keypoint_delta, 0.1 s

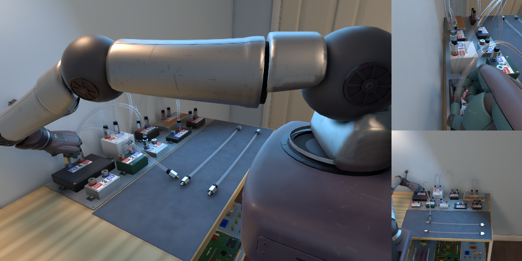R -432 363 675, -36 81 46, 79 0 62, 2, tips 17 33 107, 18 57 108, 7 44 74, -10 40 66, -21 39 59. Base. Camera 451, -1 40 91, 100 3 0

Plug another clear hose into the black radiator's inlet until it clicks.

R497504498503501502496501497t500502500i500496500m500499500r500500500l500500500 B500500500
